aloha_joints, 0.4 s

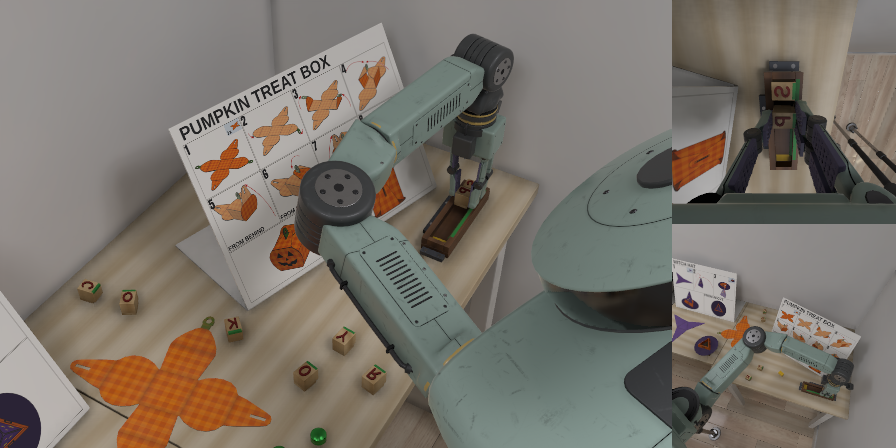R joints -6 103 88 84 77 93 -12, 678 -345 55, 0 0 -100, -92 -39 0, 27. Torso joints 571. Base. Camera -75 479 1021, 58 -43 -69, -59 -80 0
[-0.102, 1.801, 1.538, 1.473, 1.341, 1.627, -0.211, 0.23, 0.571, 0.000, 0.000, 0.000]

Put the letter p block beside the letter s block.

[-0.100, 1.789, 1.545, 1.475, 1.350, 1.616, -0.191, 0.18, 0.571, 0.000, 0.000, 0.000]
